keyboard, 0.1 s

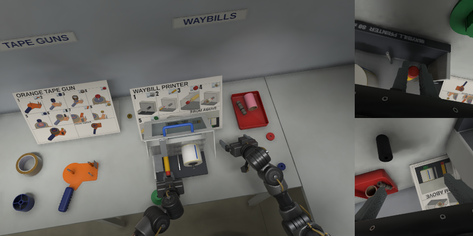R 235 1175 444, -28 70 65, -95 -13 -27, 110. L -64 1225 292, -12 67 74, -99 0 -16, 20. Camera 1293, -2 90 43, 100 2 0

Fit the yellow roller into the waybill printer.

L> w3 x20
